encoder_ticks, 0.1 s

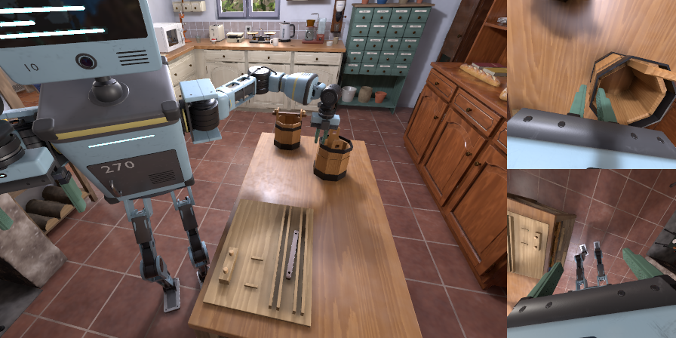R joints 127 27 -67 103 -70 115 -98, 417 -113 1185, 0 0 -100, 0 -100 0, 110. L joints 106 130 -89 90 96 -89 110, 72 736 965, -4 -5 -100, 49 87 -6, 20. Torso joints 436. Base. Camera 836 159 1510, -75 26 -61, 34 94 -2
3491,2361,1286,3217,1249,3356,935,110,3253,3528,1035,3073,3135,1036,3302,20,436,0,0,2048

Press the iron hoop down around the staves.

3491,2361,1286,3216,1249,3355,935,110,3249,3527,1043,3070,3138,1029,3300,20,436,0,0,2048
